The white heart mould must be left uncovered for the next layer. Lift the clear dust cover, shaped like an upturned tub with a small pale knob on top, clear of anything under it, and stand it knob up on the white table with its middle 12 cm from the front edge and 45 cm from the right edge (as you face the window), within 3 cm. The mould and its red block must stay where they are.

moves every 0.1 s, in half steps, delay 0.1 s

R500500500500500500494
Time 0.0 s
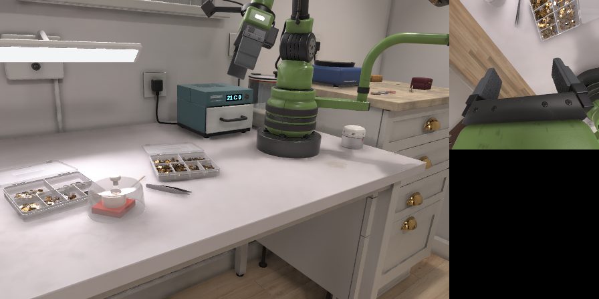C519 R509518427473591470489528595094

R490504492500500502500
R475510476501498506491
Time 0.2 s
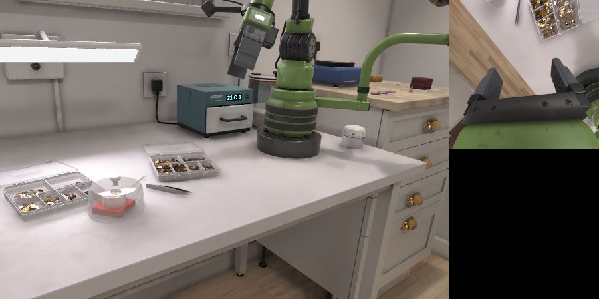C519 R509518427473591470489528595088

R453518456503496514500
R433526437504494522494
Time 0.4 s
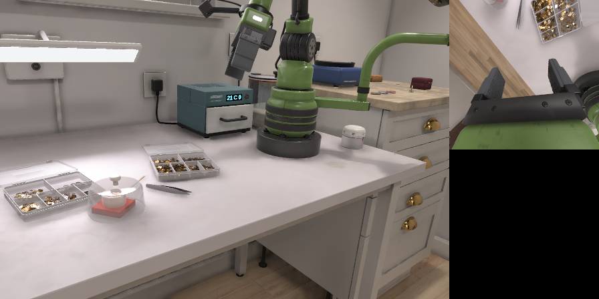C519 R507519425471591470488528595081

R418534422504492530500
R409538413504488534494
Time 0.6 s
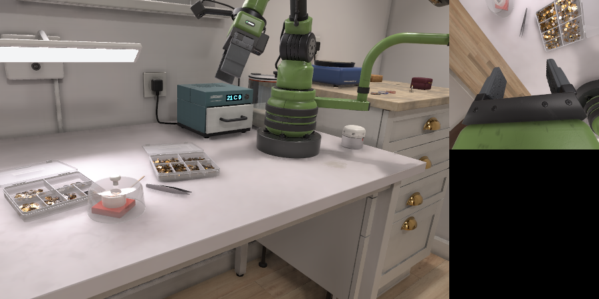C519 R499522418465589471484525596075

R406542410505488538500
R404542410505488540494
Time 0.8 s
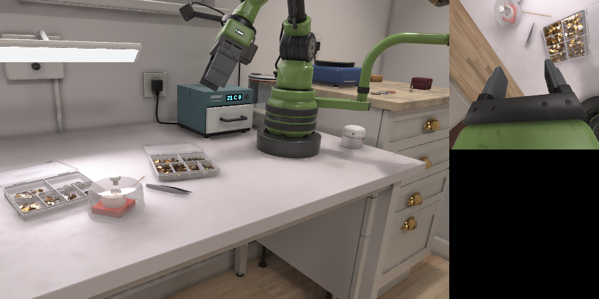C519 R492525411457586471478521595069

R404546410504488542500
R404548412504486542493
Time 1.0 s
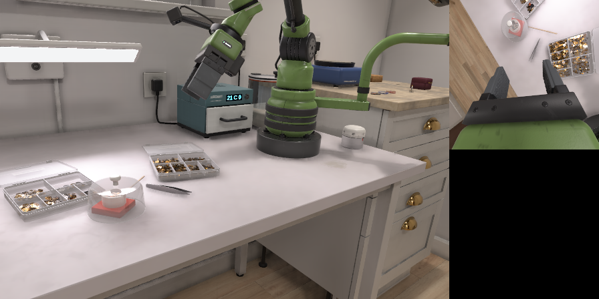C519 R484529404449581471473516595063

R405552414504486542500
R407556418503488540494
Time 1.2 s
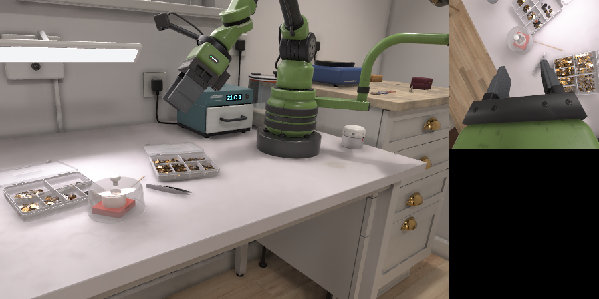C519 R478532399443577471469513594056

R413560427503490538500
R424564439502490532500
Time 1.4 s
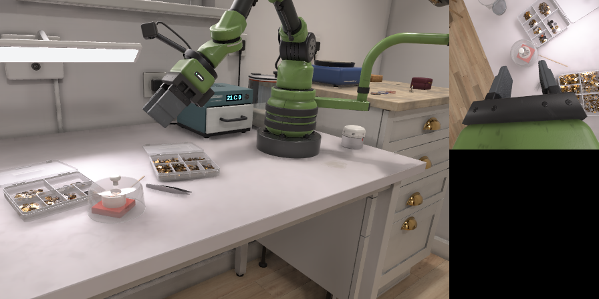C519 R470537392436571470465508593050

R438558453503492526500
R455550468501494518500
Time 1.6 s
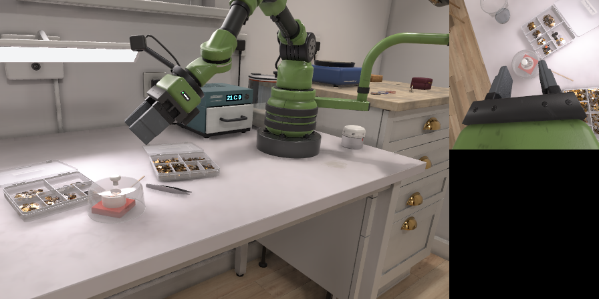C519 R464543388431565469462504592050

R472536481500496512500
hold
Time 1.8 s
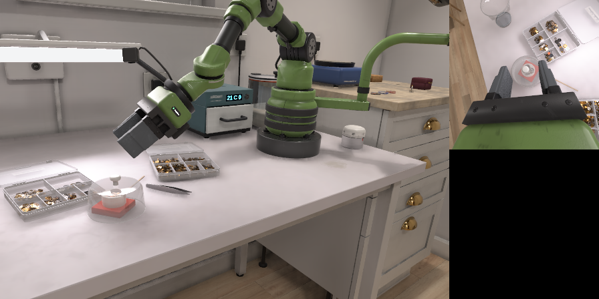C519 R460547385428562468460501592050

R493508495
R498502498500500502500
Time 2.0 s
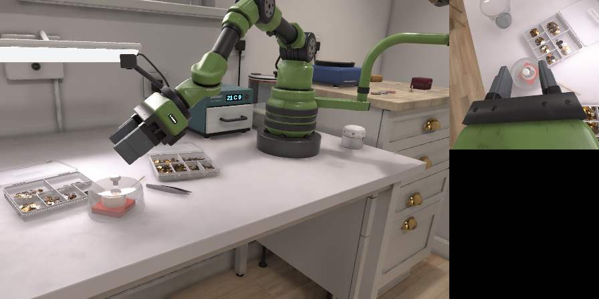C519 R459548385427561468460500591050

hold
hold
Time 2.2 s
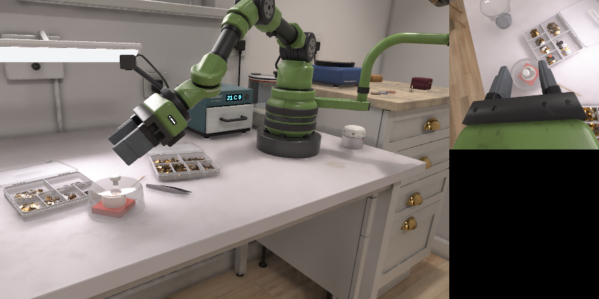C519 R459548385427560468460500591050

R493518495
R486534490500500500497
R482548489
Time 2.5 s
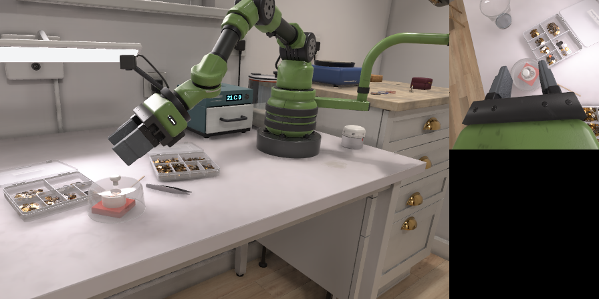C519 R459549384427560468460500591050

R480548490500500500497
R482542491
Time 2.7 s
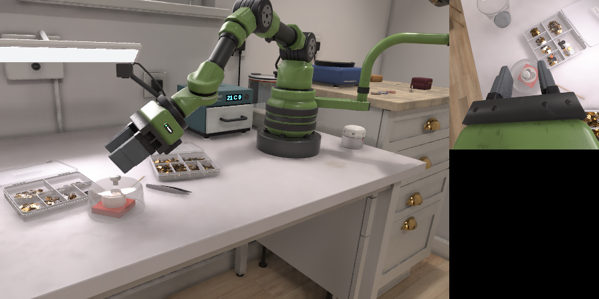C519 R457553383427560468460500592047

R486532492500500500497
R493520495
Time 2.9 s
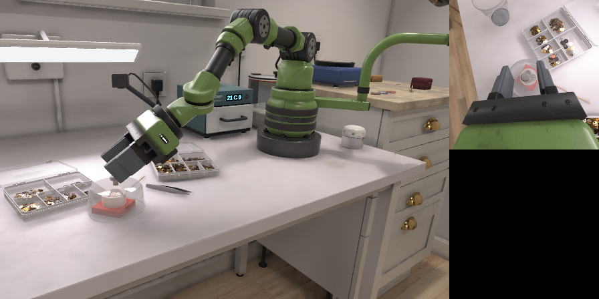C519 R456556383427560468460500592044

R497510496500500500497
hold
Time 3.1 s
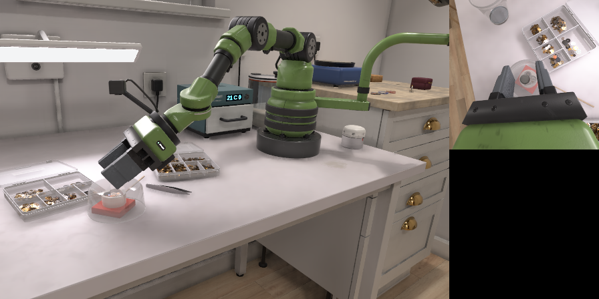C519 R455558382427560468460500592041

R500500500500500500497
hold
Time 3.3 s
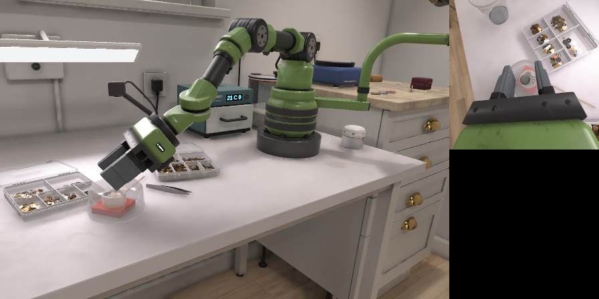C519 R455559382427560468460500592038

R500500500500500500497
hold
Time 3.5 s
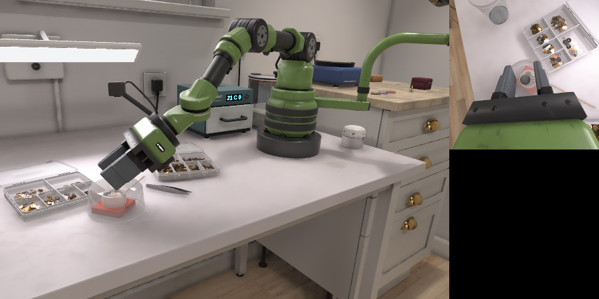C519 R455559382427560468460500592035

R500500500500500500497
hold
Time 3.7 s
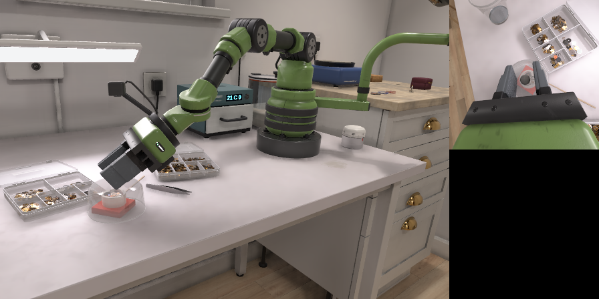C519 R455559382427560468460500592032

R500500500500498500497
hold
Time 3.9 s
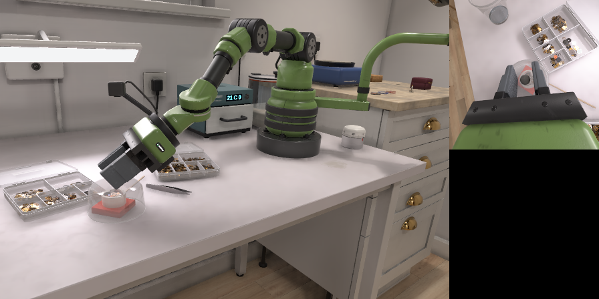C519 R455559382427560468460500592029

R500500500500500500497
hold
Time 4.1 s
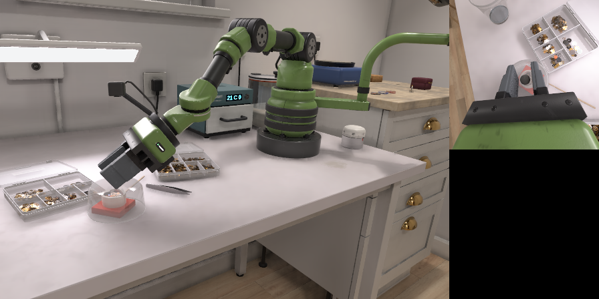C519 R455559382427560468459500591026

R500500500500500500497
hold
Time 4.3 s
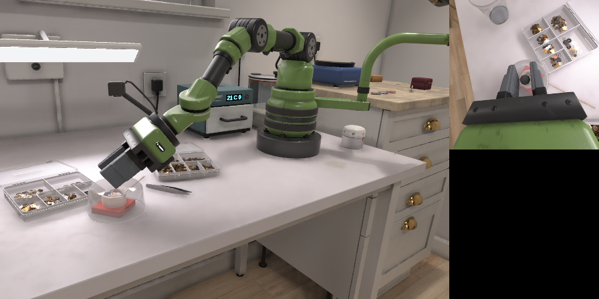C519 R455559382427560468460500591023

R500500500500500500497
hold
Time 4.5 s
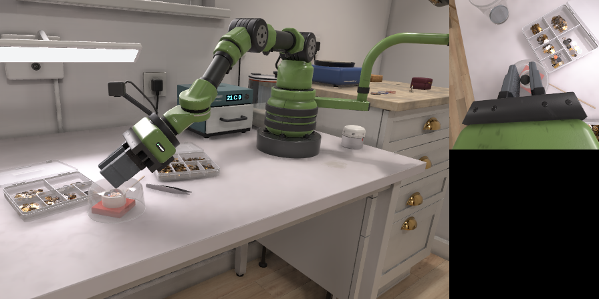C519 R455559382427560468459500591020

R500500500500500500497
hold
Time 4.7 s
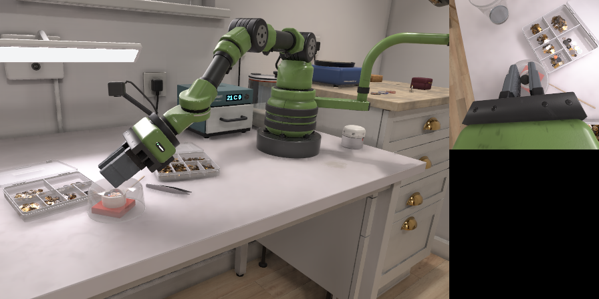C519 R455559382427560468459500591017

R500500500500500500497
R500500500500500500497
R500500500500500500497
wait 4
R500498500
R500486500
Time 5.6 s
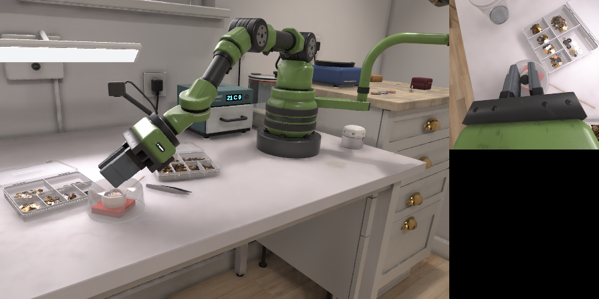C519 R455559382427560468459500591017

R500470500
R500452500
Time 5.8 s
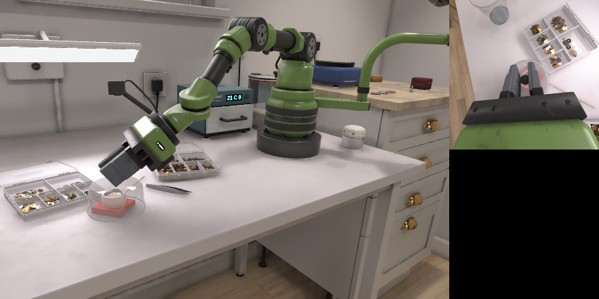C519 R455558382427560468459500591017

R500442500
R500442500
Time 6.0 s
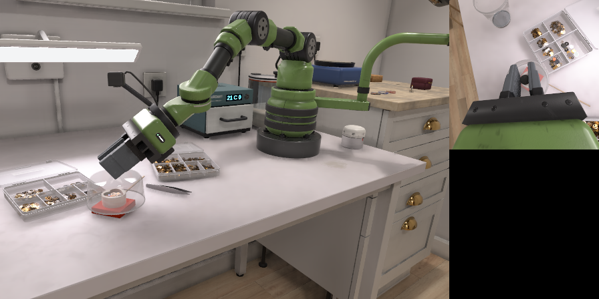C519 R455554382427560468459500591017

R500450500
R500466500
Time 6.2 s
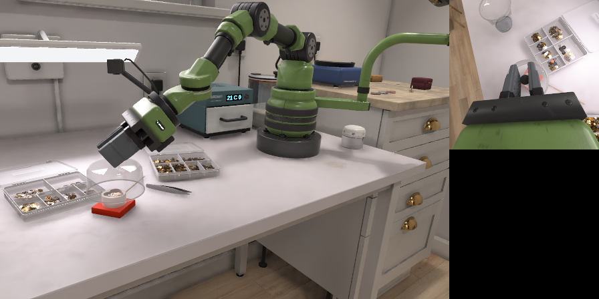C519 R455549382427560467459500591017

hold
hold
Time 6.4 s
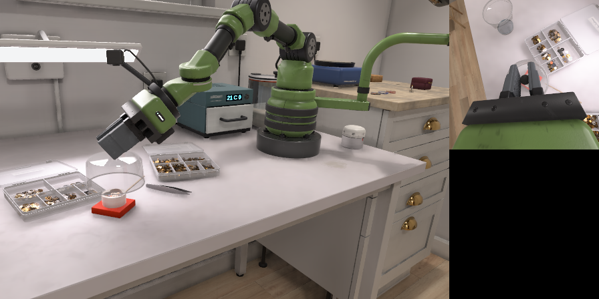C519 R455546382427560468459500591017

hold
hold
R525498514
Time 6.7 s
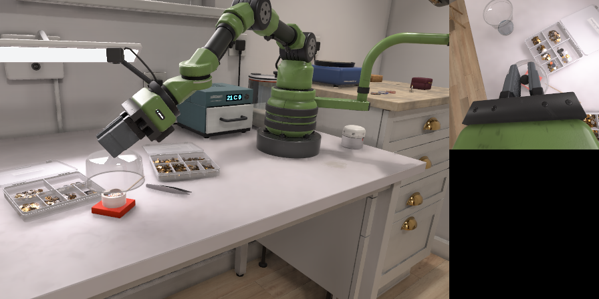C519 R455546382427560468459500591017

R552496529
R586492545
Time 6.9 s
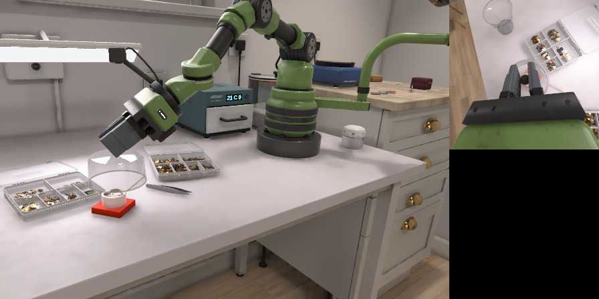C519 R457546383427560468459500591017

R606490557
R622492565500498500500
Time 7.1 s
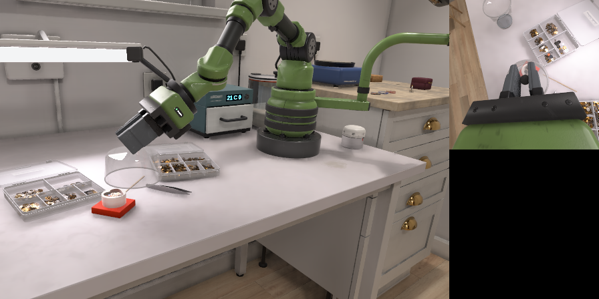C519 R464545387427560468459500591017

R627494570
R629496571500498498500
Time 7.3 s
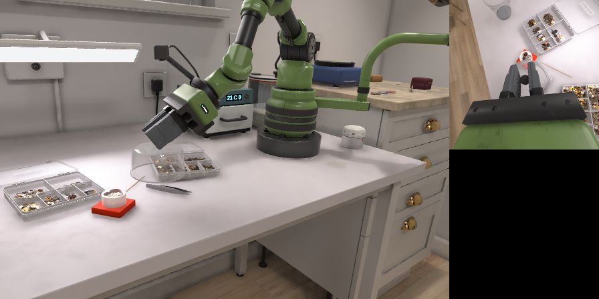C519 R474544392427560467459500591017

R627496572500498498500
R628500574
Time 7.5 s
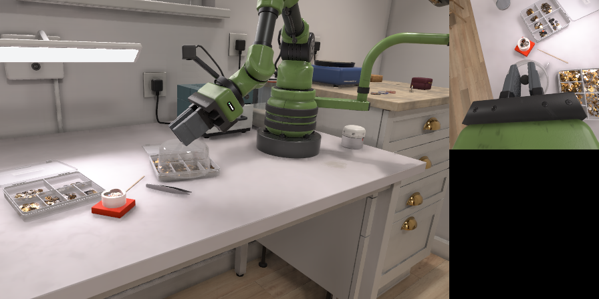C519 R485544397427560467458500591017

R628504574500498500500
R628510574
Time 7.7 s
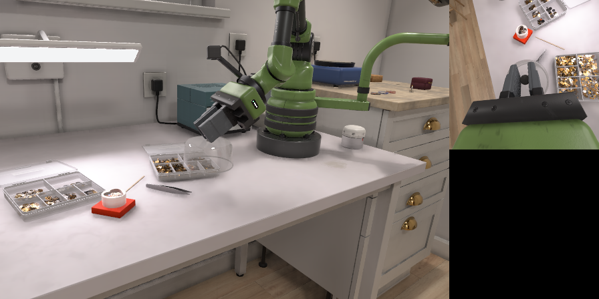C519 R498544405428560466458500591017

R623516573500498500500
R615524570502498500500
